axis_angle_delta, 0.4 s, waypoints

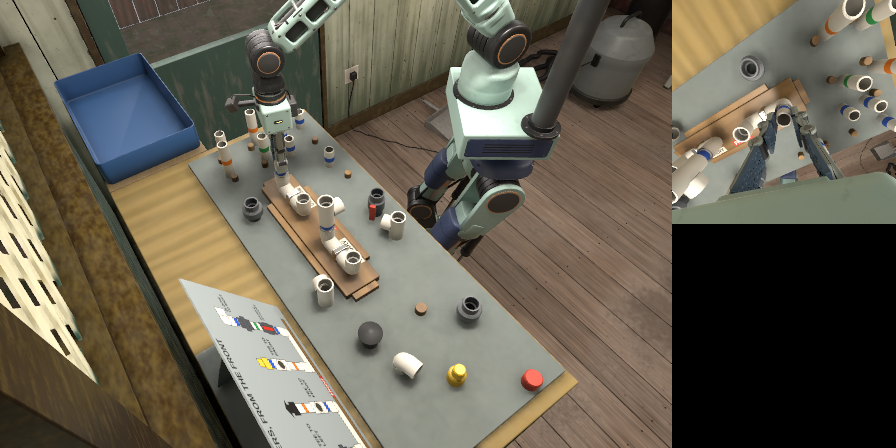R 527 200 135, 1 1 -100, 36 -93 0, 25. Base. Camera 362 1001 926, 3 -61 -79, -100 -3 -1

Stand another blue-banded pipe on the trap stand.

position: -0.1 -0.1 -1.6; rotation: -0.48 0.87 -0.08 0.5; gripper: 0.0
base: 0.0 0.0 0.0
